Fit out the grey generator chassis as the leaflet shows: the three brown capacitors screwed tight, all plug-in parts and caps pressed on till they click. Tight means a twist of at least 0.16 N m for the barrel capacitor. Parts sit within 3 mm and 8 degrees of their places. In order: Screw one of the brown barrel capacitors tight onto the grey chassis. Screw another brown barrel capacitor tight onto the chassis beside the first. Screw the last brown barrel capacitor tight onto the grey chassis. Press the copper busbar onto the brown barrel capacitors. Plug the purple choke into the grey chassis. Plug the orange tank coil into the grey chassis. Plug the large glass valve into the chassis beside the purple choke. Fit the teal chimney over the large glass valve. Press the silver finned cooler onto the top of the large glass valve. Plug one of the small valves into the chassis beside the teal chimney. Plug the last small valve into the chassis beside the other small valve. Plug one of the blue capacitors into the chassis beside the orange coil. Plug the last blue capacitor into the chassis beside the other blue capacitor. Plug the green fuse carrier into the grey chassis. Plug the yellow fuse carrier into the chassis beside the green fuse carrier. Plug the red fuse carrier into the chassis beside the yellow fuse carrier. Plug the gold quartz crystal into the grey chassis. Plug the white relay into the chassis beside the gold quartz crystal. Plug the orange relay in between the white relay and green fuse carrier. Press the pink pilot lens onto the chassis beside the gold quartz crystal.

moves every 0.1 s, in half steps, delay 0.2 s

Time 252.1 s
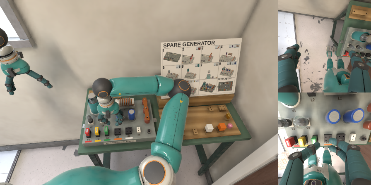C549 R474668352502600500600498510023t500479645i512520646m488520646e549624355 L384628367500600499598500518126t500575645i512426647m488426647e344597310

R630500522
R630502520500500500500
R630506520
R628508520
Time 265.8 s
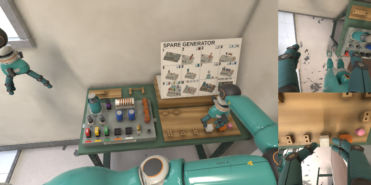C549 R586682355500600501600500508038t500472645i512527646m488527646e587609282 L384628367500600499598500518126t500575645i512426647m488426647e344597310

R500510500
hold
hold
hold
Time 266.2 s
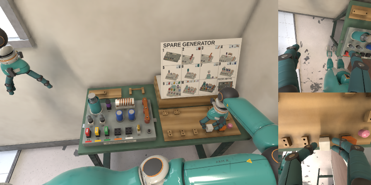C549 R586685355500600501600500508038t500472645i512527646m488527646e587609283 L384628367500600499598500518126t500575645i512426647m488426647e344597310

Rt500508500i500492500m500492500
Rt500503500i500498500m500498500
Rt500514496i500490498m500490498
Rt500505500i500496500m500495500
Rt500500501
Rt500509497i500493498m500493498
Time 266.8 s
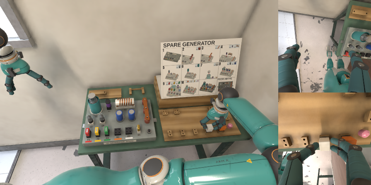C549 R586685355500600501600500508025t500480644i512521646m488521646e587609283 L384628367500600499598500518126t500575645i512426647m488426647e344597310

Rt500523489i500483493m500484493
Rt500533482i500476489m500476489
R500492500t500531483i500477490
R500474500t500531483i500476490m500476490
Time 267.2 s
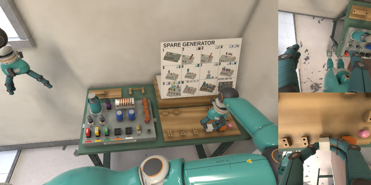C549 R586685355500600501600500508022t500480644i512520646m488520646e587609283 L384628367500600499598500518126t500575645i512426647m488426647e344597310

R488462500
R470456498m500475490e502502490
R446460496
R420470496
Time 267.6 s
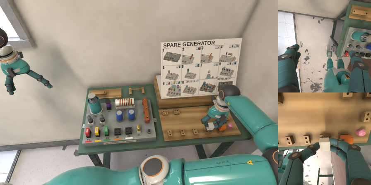C549 R584679355500600501600500508021t500481644i512520646m488520646e587609281 L384628367500600499598500518126t500575645i512426647m488426647e344597310

R400476494
R386476494
R378478494
R376478494e506518556
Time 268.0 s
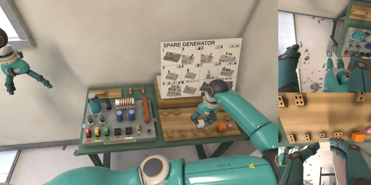C549 R569673354500600501600499508021t500481644i512520646m488520646e587608282 L384628367500600499598500518126t500575645i512426647m488426647e344597310

R378476494
R378476496
R376478494
R374476494
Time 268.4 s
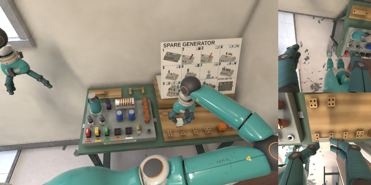C549 R542668353500600501600499508021t500481644i512520646m488520646e587611294 L384628367500600499598500518126t500575645i512426647m488426647e344597310

R378478494500500502500
R382480496e436532634
R388484496e422518620
R398490494500500500500
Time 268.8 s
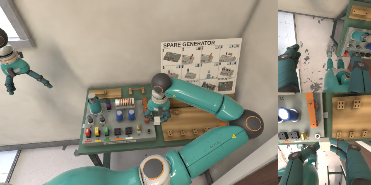C549 R512663352500600501600500508021t500481644i512520646m488520646e577620329 L384628367500600499598500518126t500575645i512426647m488426647e344597310

R414506494
R432526496
R452540498
R470542498
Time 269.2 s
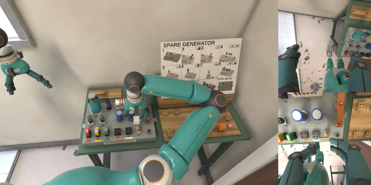C549 R491662351500600501600500509021t500481644i512520646m488520646e561623347 L384628367500600499598500518126t500575645i512426647m488426647e344597310

R482536498
R492528500
R498518500
hold
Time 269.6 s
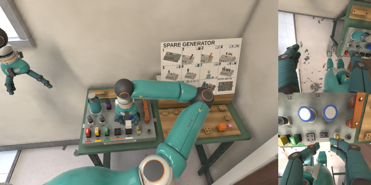C549 R484671350500600500600500508021t500481644i512520646m488520646e557627351 L384628367500600499598500518126t500575645i512426647m488426647e344597310

hold
hold
Rt500530485i500475490m500475489
hold
hold
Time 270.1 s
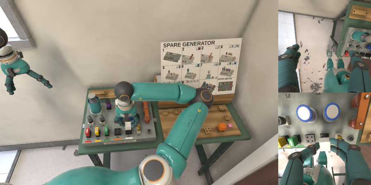C549 R484672350500600500600500508021t500481644i512520646m488520646e558628351 L384628367500600499598500518126t500575645i512426647m488426647e344597310

R500504502
R500508502500500498500
R498510500500500496500
R498510500500500496500
R500510500
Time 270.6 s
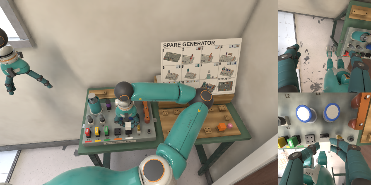C549 R484673351500600500600500508021t500481644i512520646m488520646e557628351 L384628367500600499598500518126t500575645i512426647m488426647e344597310

R500512500
R500512500
R500514500
R500516500
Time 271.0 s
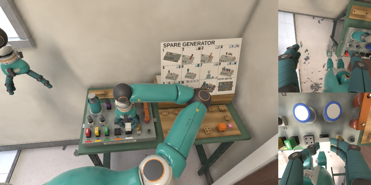C549 R484675351502600500600498508021t500481644i512520646m488520646e556629352 L384628367500600499598500518126t500575645i512426647m488426647e344597310

R500516500
R500518500
R500522500
R500524500
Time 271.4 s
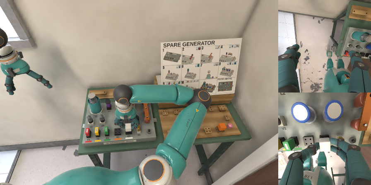C549 R484677351502600501600498508021t500482644i512520646m488520646e556630352 L384628367500600499598500518126t500575645i512426647m488426647e344597310

R500522500
R500526502
R500500502
hold
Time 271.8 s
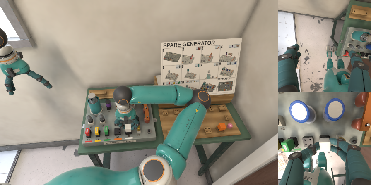C549 R484678350502600501600498508021t500482644i512520646m488520645e556631352 L384628367500600499598500518126t500575645i512426647m488426647e344597310

hold
hold
hold
hold
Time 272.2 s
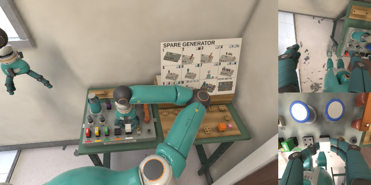C549 R484678351502600500600498508021t500482644i512520646m488520645e556631352 L384628367500600499598500518126t500575645i512426647m488426647e344597310

Rt500524489i500481493m500481493
R502500500t500508497i500493498m500493498
Rt500499500i500501500m500501500
R500498500t500498500i500502500m500502500
R500484500t500498500i500503500m500503500
R502466500t500497500i500504500m500504500
R512452500500504500500t500494500i500504500m500504500
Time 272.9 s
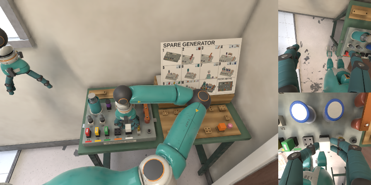C549 R484677350502600500600498508026t500479644i512522646m488522646e556631352 L384628367500600499598500518126t500575645i512426647m488426647e344597310

R528448502500512500500t500494501
R558464504500522500500i500502501m500502501
R586486504500532500500
R608502504500540500500i500501500
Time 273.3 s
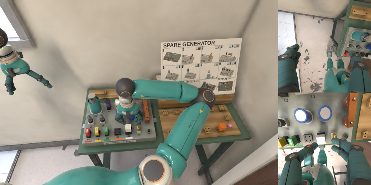C549 R489667351502600501600498502036t500473645i512526646m488526646e559626350 L384628367500600499598500518126t500575645i512426647m488426647e344597310

R618512506500546500500
R622516506502546500500
R622516506502546500500
R622516506500548500500
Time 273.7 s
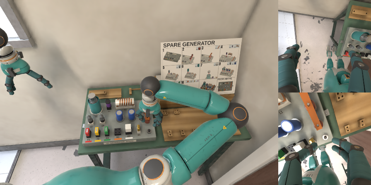C549 R516669352501600500594499467038t500472645i512527647m488527647e582620321 L384628367500600499598500518126t500575645i512426647m488426647e344597310

R622516506500548500500e520460378
R624516508502546500500e508470396
R624516508502546500500e500476416
R624516506500546500500e496478434
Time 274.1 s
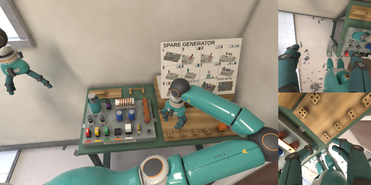C549 R540672353501600500579500439038t500472645i512527646m488527647e587612299 L384628367500600499598500518126t500575645i512426647m488426647e344597310

R620516506500546500500e494482452
R618516506500546500500e494488468
R612514506502544498500e496494480
R602514506502540498500e498496492
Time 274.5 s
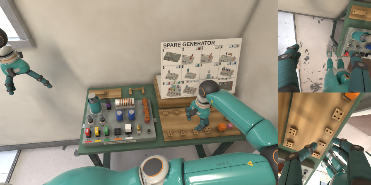C549 R567675355500600501553501415038t500472645i512527646m488527647e586607284 L384628367500600499598500518126t500575645i512426647m488426647e344597310

R592512504500534500500
R580512504500530500500
R568510504500526498500
R556508504500522498500
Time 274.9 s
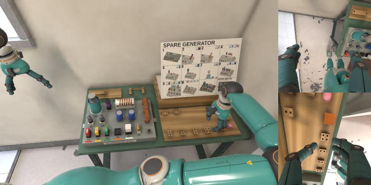C549 R591678356499600501524501403038t500472645i512527646m488527647e586606282 L384628367500600499598500518126t500575645i512426647m488426647e344597310

R546506502500518500500
R534504502500514500500
R522504502500508498500
R512502502500504498500
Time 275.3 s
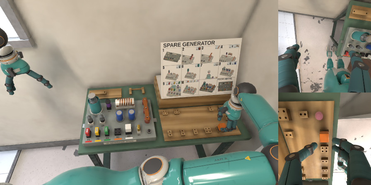C549 R601679356499600501510501401038t500472645i512527646m488527647e586607284 L384628367500600499598500518126t500575645i512426647m488426647e344597310

hold
hold
hold
hold
hold
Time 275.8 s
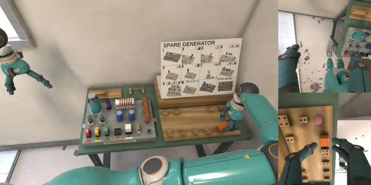C549 R603680356500600501509501400038t500472645i512527646m488527647e586607285 L384628367500600499598500518126t500575645i512426647m488426647e344597310

hold
R498514500e504508498
R498528502502500500500
R500528502
R500518500
R500510500
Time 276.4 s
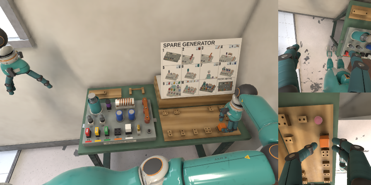C549 R603683357500600502508502400038t500472645i512527646m488527647e587608285 L384628367500600499598500518126t500575645i512426647m488426647e344597310

hold
R500500500
hold
Rt500504500i500496500m500495500
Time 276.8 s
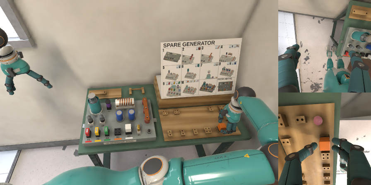C549 R603685357500600502509502400038t500472645i512527646m488527647e587608285 L384628367500600499598500518126t500575645i512426647m488426647e344597310

Rt500508500i500493500m500493500
Rt500509498i500493499m500493498
Rt500502500i500498500m500497500
Ri500496500
Rt500511497i500492498m500491498
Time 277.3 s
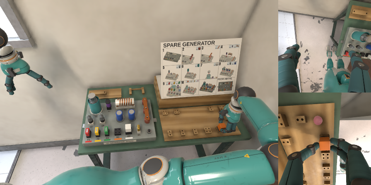C549 R603685357500600502509502400026t500478645i512522646m488521646e587608285 L384628367500600499598500518126t500575645i512426647m488426647e344597310

Rt500524490i500482494m500481493
Rt500533482i500476489m500475488
R500496500t500531483i500475489m500475489
R500482500t500531483i500474489m500474489
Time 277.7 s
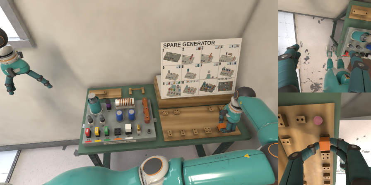C549 R603685357500600502509502400022t500480645i512520646m488520646e587608285 L384628367500600499598500518126t500575645i512426647m488426647e344597310

R496466500
R478460498
R454462498
R426468496
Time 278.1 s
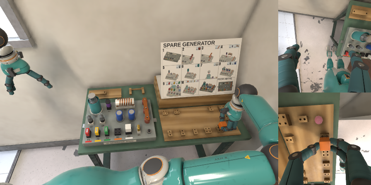C549 R602680357500600502509502400021t500481644i512520646m488520646e586608285 L384628367500600499598500518126t500575645i512426647m488426647e344597310

R404476494e496494486
R388478492498500502500e498498492
R378478492e500498502
R374478492e502500512
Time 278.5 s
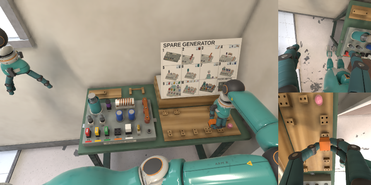C549 R581673355500600502509502400021t500481644i512520646m488520646e585605281 L384628367500600499598500518126t500575645i512426647m488426647e344597310

R372478492e504506526
R372478492
R374476492
R374478494
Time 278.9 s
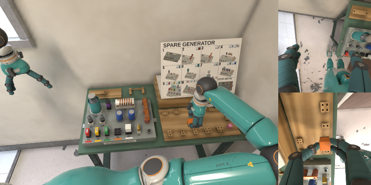C549 R553668354500600501509501400021t500481644i512520646m488520646e586606286 L384628367500600499598500518126t500575645i512426647m488426647e344597310

R374478494
R374478494
R372478492
R372478492e438564664
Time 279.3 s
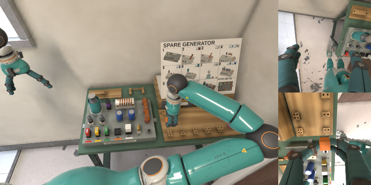C549 R528664352500600501509501400021t500481644i512520646m488520646e586611301 L384628367500600499598500518126t500575645i512426647m488426647e344597310

R372478494e410546656
R374480494e392520634
R380484492e394482596
R390492490500500500500e400464568
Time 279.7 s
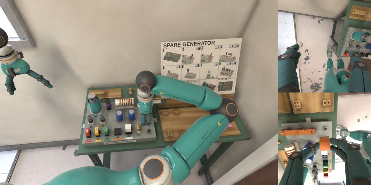C549 R500659351499600501509501400021t500481644i512520646m488520646e573624336 L384628367500600499598500518126t500575645i512426647m488426647e345597310

R404504492e410480554
R428530496e438508540
R456552498
R474556498
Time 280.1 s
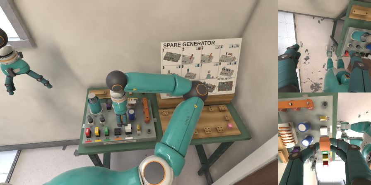C549 R478659349500600500509500400021t500481644i512520646m488520646e551620353 L384628367500600499598500518126t500575645i512426647m488426647e345597310

R482546498
R488534498
R490522498
R496512500
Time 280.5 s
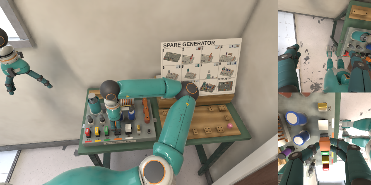C549 R472671349499600500509500400021t500481644i512520646m488520646e544626358 L384628367500600499598500518126t500575645i512426647m488426647e344597310

hold
hold
hold
hold
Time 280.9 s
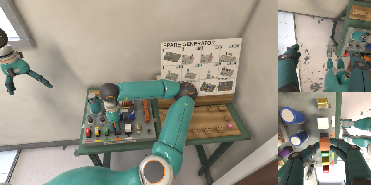C549 R471672349499600500509500400021t500481644i512520646m488520646e544627358 L384628367500600499598500518126t500575645i512426647m488426647e344597310

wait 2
R498502500498500500500
R498506502496500500500
R498510504494500498500
R500512504
R500512500498500500500
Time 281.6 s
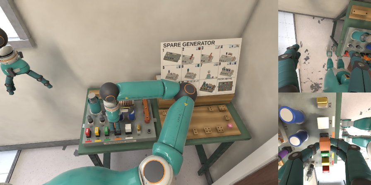C549 R471673349499600498509498400021t500481644i512520646m488520646e544628359 L384628367500600499598500518126t500575645i512426647m488426647e344597310

R500510500
R500510500
R500512500t500530484i500473488
R500514500
